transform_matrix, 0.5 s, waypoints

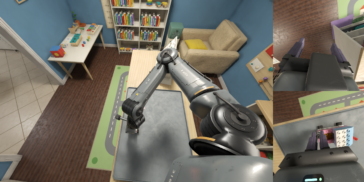R 331 -151 133, 22 12 -97, 47 -88 0, 14. L 207 611 97, 0 0 -100, 0 -100 0, 94. Base. Head -55 58. Camera 200 -57 827, 31 -44 -85, -82 -58 0
right matrix: 0.856 0.468 0.217 0.331 0.454 -0.883 0.117 -0.151 0.247 -0.002 -0.969 0.133; gripper: 0.014
left matrix: 1.000 0.000 0.000 0.207 0.000 -1.000 0.000 0.611 0.000 0.000 -1.000 0.097; gripper: 0.094
base: 0.000 0.000 0.000
head: -0.958 1.007

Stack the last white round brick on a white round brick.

right matrix: 0.856 0.468 0.218 0.331 0.453 -0.884 0.118 -0.151 0.247 -0.002 -0.969 0.129; gripper: 0.000
left matrix: 1.000 0.000 0.000 0.207 0.000 -1.000 0.000 0.611 0.000 0.000 -1.000 0.098
